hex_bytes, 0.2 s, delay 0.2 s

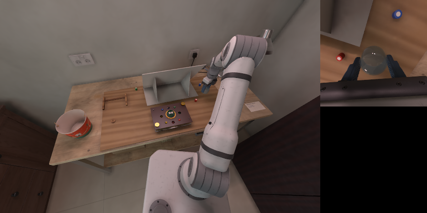R 350 644 634, 0 100 0, 79 0 62, 56. Base. Head 5 54. Camera 1543, 0 81 59, 100 0 0

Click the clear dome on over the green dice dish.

79E5C47498017F2841936800800800800800
